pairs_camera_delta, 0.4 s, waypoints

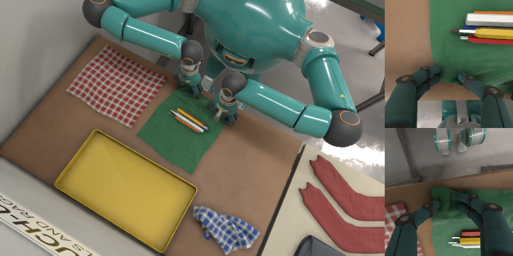R -21 -152 950, -8 32 94, 82 56 -12, 33, tips 0 -25 145, 12 25 146, -12 25 147. L 108 -46 923, -5 34 94, -82 -55 16, 33, tips 0 26 145, 12 -24 146, -12 -25 146. Base. Camera 1669, 7 -32 -95

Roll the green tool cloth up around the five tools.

R: position x=+2 y=+3 z=+3 rotation rx=+0.3 ry=-0.2 rz=+0.1 grip=-33 thumb thumb_x=+0 thumb_y=+25 thumb_z=-9 index index_x=+0 index_y=-20 index_z=-6 middle middle_x=+0 middle_y=-20 middle_z=-6 | L: position x=-3 y=+0 z=+4 rotation rx=+0.0 ry=+0.1 rz=-0.1 grip=-33 thumb thumb_x=+0 thumb_y=-28 thumb_z=-10 index index_x=+0 index_y=+23 index_z=-7 middle middle_x=+0 middle_y=+24 middle_z=-7 | base forward=+0 left=+0 turn_left=+0.0
